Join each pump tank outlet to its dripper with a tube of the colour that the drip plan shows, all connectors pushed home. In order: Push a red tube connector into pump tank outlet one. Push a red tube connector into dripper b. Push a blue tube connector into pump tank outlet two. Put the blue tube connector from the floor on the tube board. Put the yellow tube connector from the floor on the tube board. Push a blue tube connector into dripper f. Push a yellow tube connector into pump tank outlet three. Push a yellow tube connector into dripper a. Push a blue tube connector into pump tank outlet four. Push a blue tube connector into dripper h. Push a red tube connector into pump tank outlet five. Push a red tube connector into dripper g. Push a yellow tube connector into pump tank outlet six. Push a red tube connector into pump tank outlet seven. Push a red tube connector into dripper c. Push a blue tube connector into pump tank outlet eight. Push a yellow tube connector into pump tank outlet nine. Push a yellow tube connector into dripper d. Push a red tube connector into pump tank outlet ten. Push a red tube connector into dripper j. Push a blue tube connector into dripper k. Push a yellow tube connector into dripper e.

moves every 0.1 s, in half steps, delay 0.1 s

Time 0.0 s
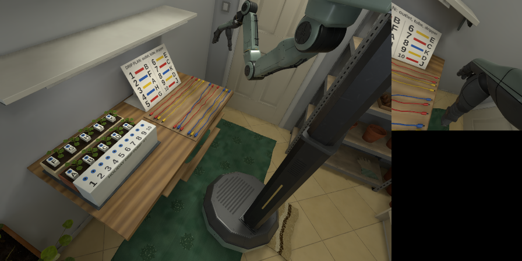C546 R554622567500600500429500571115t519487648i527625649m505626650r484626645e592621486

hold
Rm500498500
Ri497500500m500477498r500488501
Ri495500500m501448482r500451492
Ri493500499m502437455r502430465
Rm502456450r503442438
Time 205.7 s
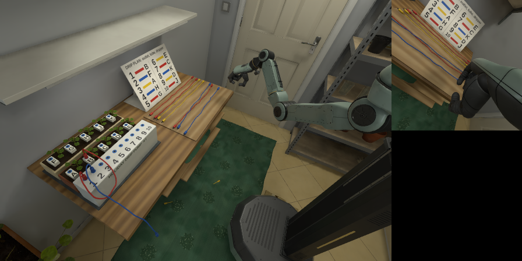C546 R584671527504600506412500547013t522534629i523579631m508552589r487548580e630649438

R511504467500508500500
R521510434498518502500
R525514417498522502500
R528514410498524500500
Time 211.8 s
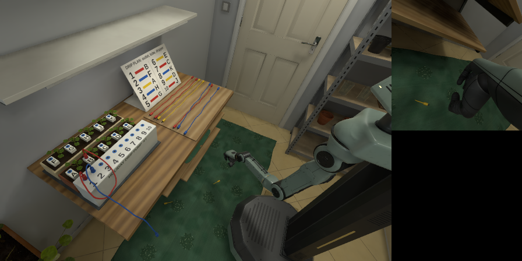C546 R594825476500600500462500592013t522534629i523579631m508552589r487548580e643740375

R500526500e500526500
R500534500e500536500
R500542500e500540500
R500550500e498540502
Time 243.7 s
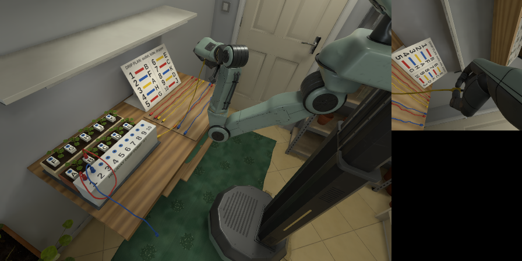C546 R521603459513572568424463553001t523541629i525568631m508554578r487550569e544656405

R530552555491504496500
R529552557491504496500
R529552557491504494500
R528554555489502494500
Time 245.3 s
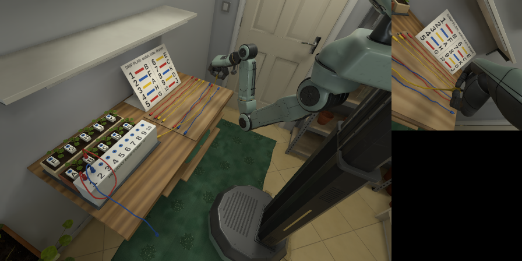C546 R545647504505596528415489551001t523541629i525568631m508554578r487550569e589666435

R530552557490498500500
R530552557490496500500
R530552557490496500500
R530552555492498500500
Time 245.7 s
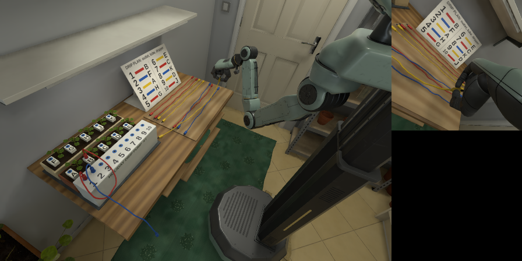C546 R552659516504598519413494550001t523541629i525568631m508554578r487550569e595666438

R527552551492498502500
R524552548494498501500
R524550544496498499500
R521548541496498499500
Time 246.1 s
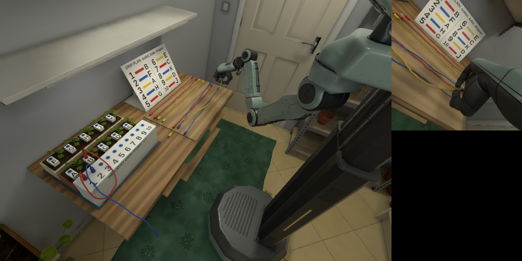C546 R558670527504599513413497548001t523541629i525568631m508554578r487550569e599664441

R518546539
R518546537498500500500
R518546535498500500500t500504499i501495497
R518546535498498500500
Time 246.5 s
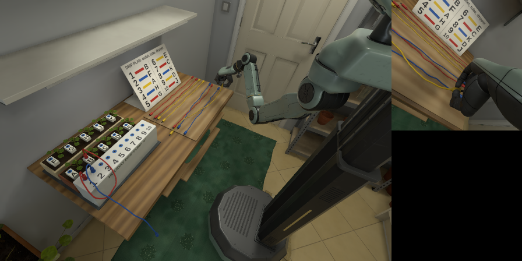C546 R562681535503599509412498548001t523541629i525568631m508554578r487550569e602662444

R518546535
R518546535500500500500
R515546534498500500500
R516544536498500500500
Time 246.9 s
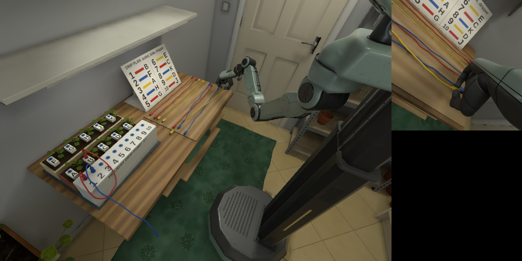C546 R566692543503600507412499547001t523541630i525568631m508554578r487550569e604660448

R518544535498500500500
R519542533
R516534527
R510524520
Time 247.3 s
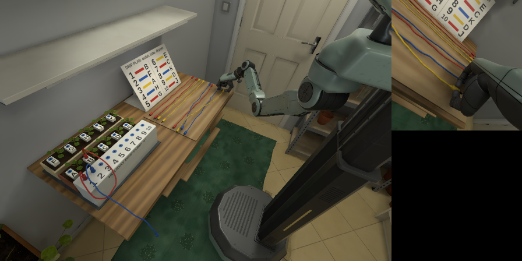C546 R570701550503600506412500547001t523541630i525568630m508554578r487550569e605655452

R507514513
R503508503500500498500
R502508502
hold
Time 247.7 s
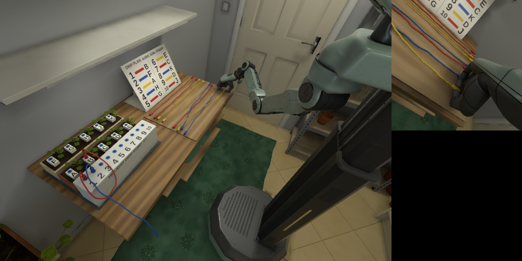C546 R571702552503600506412500547001t523541629i525568630m508554578r487550569e606654454

Ri500496499
Rt500501500i500498500
Rt500499500i501500500
Ri500501500
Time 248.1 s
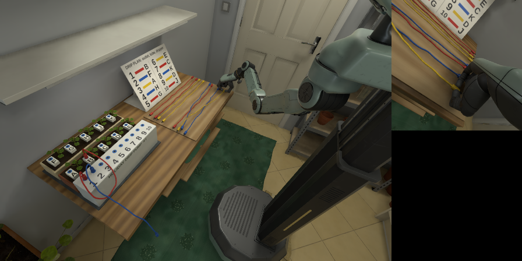C546 R571702552503600506412500547001t524541629i525568630m508554578r487550569e606654454

Rt500499500
Rt500499500i500502500
Rt500498500i500503500
Rt500497500i500503500
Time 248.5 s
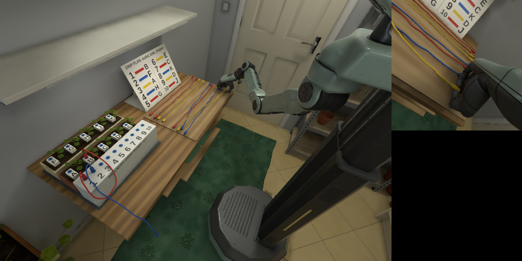C546 R571703552503600506412500547004t524539629i525570630m508554578r487550569e606654454

Ri499503500
hold
Rt499497501i499503501
Rt499494500i499508501m500499504r500499504
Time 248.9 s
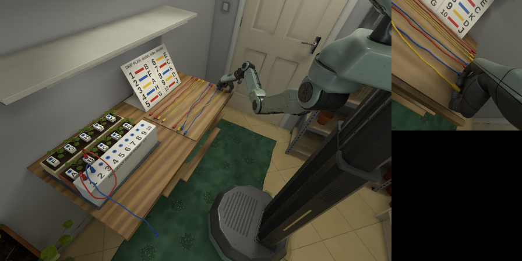C546 R571703552503600506412500547008t523536629i524573630m508554578r487550569e606654454

Rt499493500i499510501m500500507r500499506
Rt499495500i498509501m500499508r500498507
R498500500t500501500i499506501m500500507r500499506
R498478500t500503500i499504501r500500504
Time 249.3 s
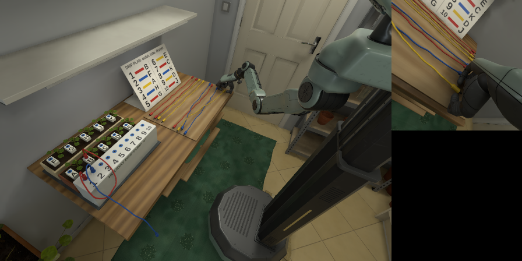C546 R571702552503600506412500547018t522530629i523582630m508552587r487548577e606654454

R500450500t500503500r500500503
R498430492i500497500m500500501
R498424482i501496500
R494424460i501496500
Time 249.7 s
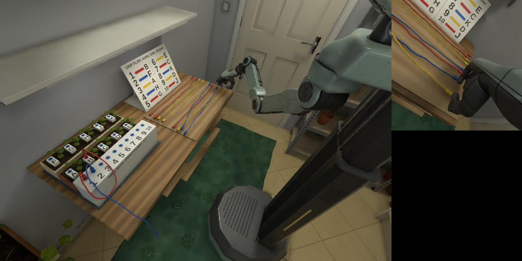C546 R571689550503600506412500547015t522533629i523581631m508553589r487548580e605654454

R487430439i500498500
R489454449
R495482478
hold
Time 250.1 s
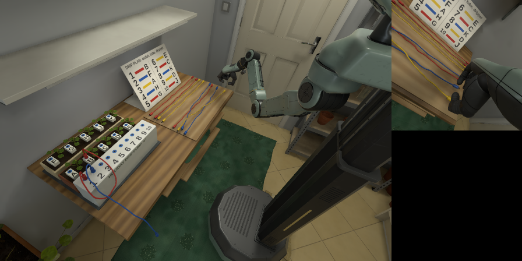C546 R569678541503600507412500547013t522533629i523579631m508553589r487548580e604658450

hold
hold
Ri500500501
Rt500495507i498508510
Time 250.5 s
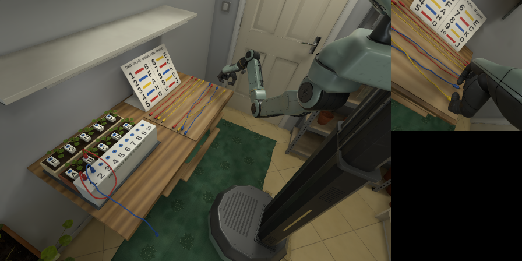C546 R569678541503600506412500547013t522533629i523580631m508553589r487548580e604657450

Rt500480518i497524518
Rt501464518i497537515
Rt499464510i499533506
Rt497475501i500516500
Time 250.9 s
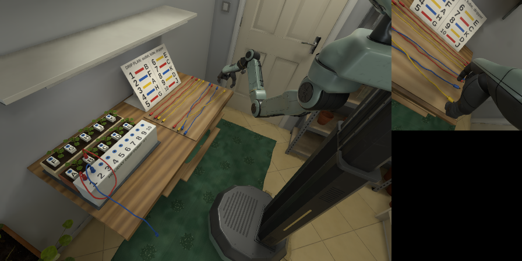C546 R569679541503600506412500547067t523499649i519618650m508553589r487548580e604657450

Ri500507499
Rt498495499
hold
hold
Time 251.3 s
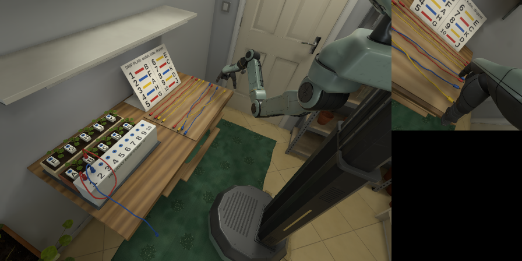C546 R569679541503600506412500547083t519487647i519625648m508553589r487548580e604657450

hold
hold
hold
hold
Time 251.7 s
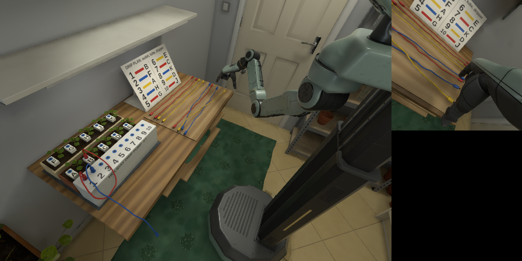C546 R569679541503600506412500547083t519487647i519625648m508553589r487548580e604657450

hold
hold
hold
hold
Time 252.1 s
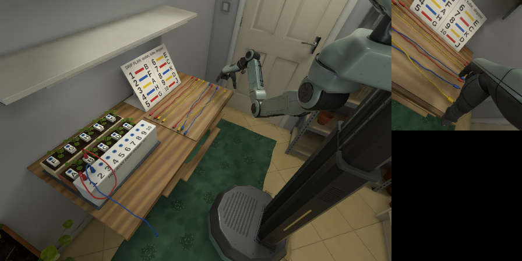C546 R569679541503600506412500547083t519487647i519625648m508553589r487548580e604657450

hold
hold
hold
hold
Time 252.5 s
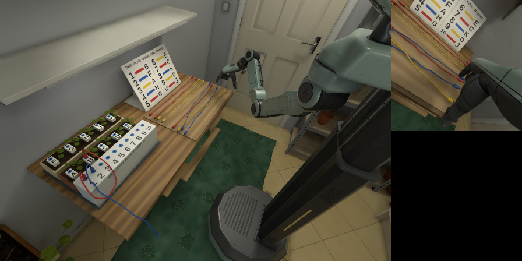C546 R569679541503600506412500547083t519487647i519625648m508553589r487548580e604657450

hold
hold
hold
hold
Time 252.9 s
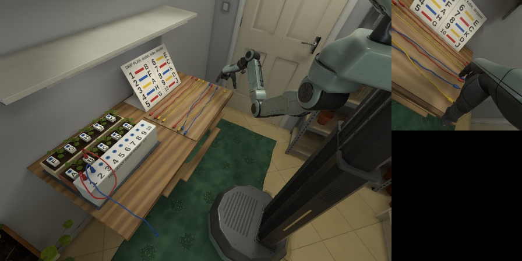C546 R569679541503600506412500547083t519487647i519625648m508553589r487548580e604657450

hold
hold
hold
hold
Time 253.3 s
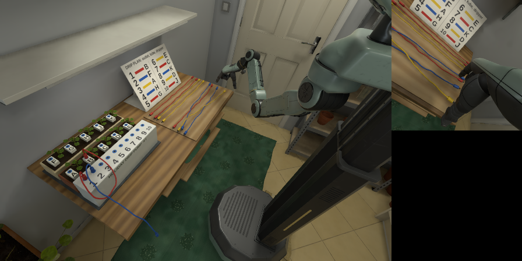C546 R569679541503600506412500547083t519487647i519625648m508553589r487548580e604657450

hold
hold
hold
hold
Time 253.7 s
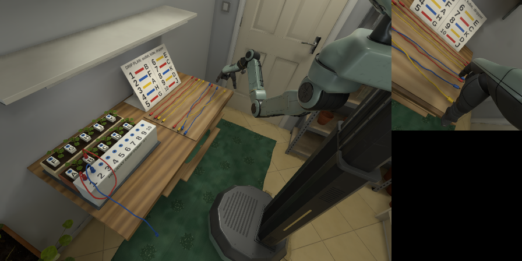C546 R569679541503600506412500547083t519487647i519625648m508553589r487548580e604657450

hold
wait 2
R496498493i500497501
R476490462495502505500t500504501i500491502
R454480428490506508500t500507501i500488501
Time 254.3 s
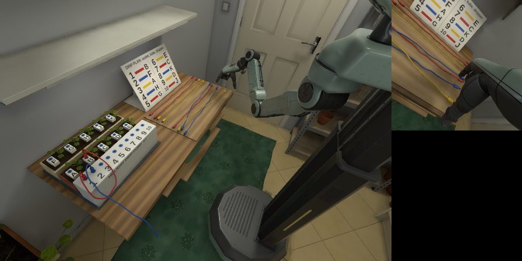C546 R568678539503600505412500547082t519487647i519623649m508553589r487548580e604659449

R445474414488506509500t500510501i500488501
R444476410486506509500t500510500i500490500
R444478412486506509500t500510500i500490500
R445478414486506509500t500510500i500489500
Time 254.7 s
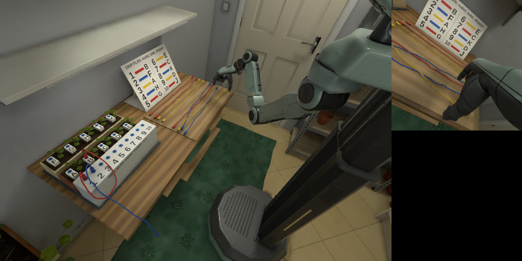C546 R555673520496600496414498552061t520499649i519607650m508553589r487548580e600665440

R444476412484506510500t500510500i500489500
R444476410484506510500t500511500i500489500
R444476412486506509500t500511500i500490500
R444476412486508509500t500511500i500490500
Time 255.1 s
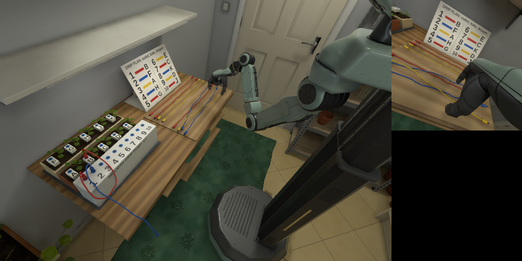C546 R543668500489598487417498556041t519512649i519593650m508553589r487548580e596670432

R444476412484508512500t500510500i501489500
R446478411484506512500t500510500i500494500
R448478409486506509500t500510500i500495500
R449480406487508507500t500499500
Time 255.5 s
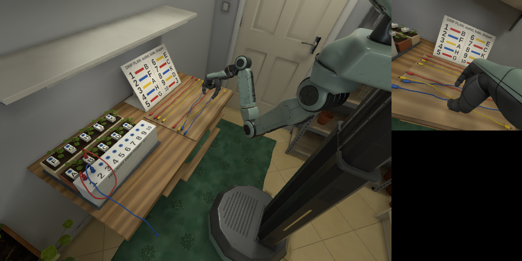C546 R530663480480595478421498561023t519525649i520583650m508553589r487548580e592673424

R453480406489508506500t500502499i501492499m500500499r500500498
R457482405490510508500t500501500i500499500m500500501r499500500
R461484404490510508500t500505500m500500501r500500501
R465484401489510506500t500504500
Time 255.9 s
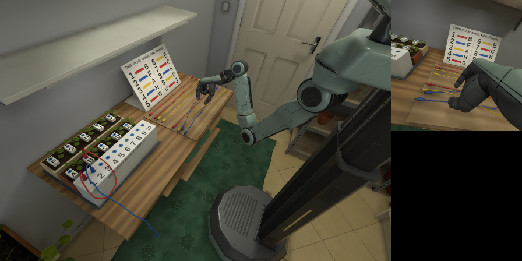C546 R520658459473592472426498567018t519528648i520578650m508552589r486548579e589677413

R468486398491510506500t500501500i500499500
R472488398491510506500t501504499i501494498m500500497r500500498
R476490397485506507500t500502500i500501500m499500500r500500499
R478492398479500508500i500502500m500500501r500500501
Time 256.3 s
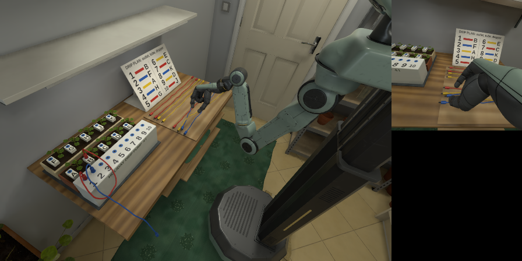C546 R513655435466589468432500573013t520532648i521576649m508553588r487548579e588680402

R481494402473492508500r500500501
R484496403468486505500
R487498402468484503500
R491498400467484501500
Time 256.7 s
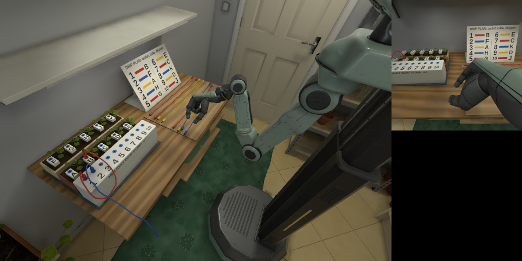C546 R508653412465579449427511568014t520532648i521579650m508553590r487548580e590681396

R493498397469484498500
R494500397471482496500
R495502399470488492500
R496502403469494488500
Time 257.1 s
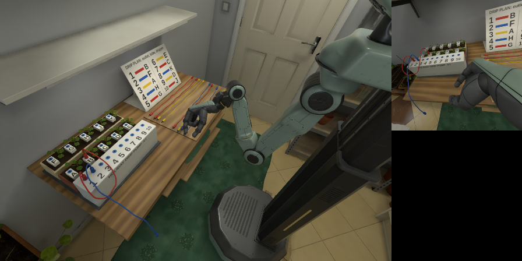C546 R507653388473566429421527555014t520532649i521579650m508553590r487548580e591682392

R498502415470500486500
R498502425474504485500
R497502417481502486500
R498500402485498489500
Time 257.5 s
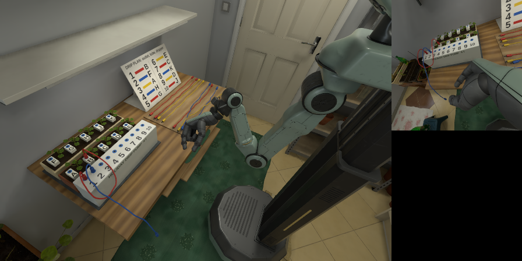C546 R507653369478552418425546549014t520532649i521579650m508553590r487548580e591682387

R498500394490496490500
R498500396496498491500
R499502408500506492500
R499506418503510493500
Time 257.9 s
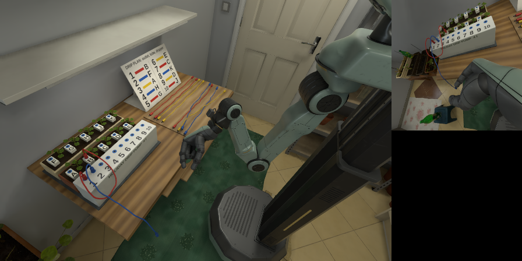C546 R506653346483549415429554545014t520532649i521579650m508553590r487548580e589682380

R501508426505514495500
R502510440507522496500
R503514454510528498500
R504512469515528503500
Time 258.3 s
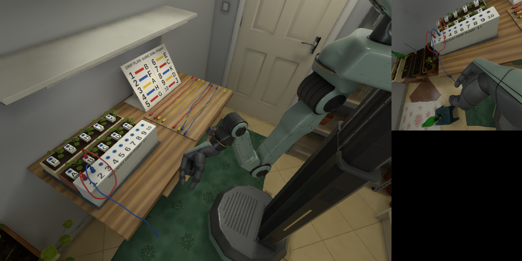C546 R506655331473554420439554558014t520533649i521579650m508553590r487548580e589682373

R504506481524524509500
R503502487529522510500
R503502487529520510500
R503504485529520510500
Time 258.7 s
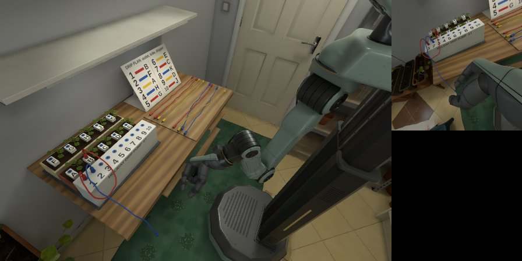C546 R506657327456565438448538577014t520533649i521579650m508553590r487548580e591682366

R503506487529520510500
R503506487531520512500
R501506485531520512500
R501510484526520509500
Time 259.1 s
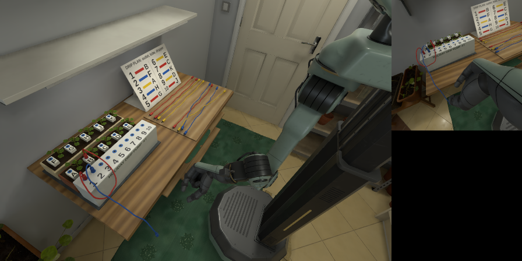C546 R506658325442572462459514590014t520533649i521579650m508553590r487548580e593681360

R502518479522518508500
R500548469510512498500
R498580462496508489500
R498598472490508484500
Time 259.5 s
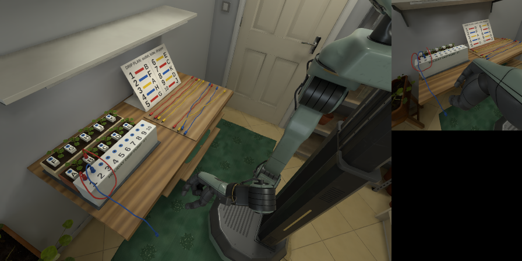C546 R506667320438575478470503595014t520533649i521579650m508553590r487548580e594680357

R499602484490510482500
R499604494494512481500
R498606498499512478500
R496606501501512477500
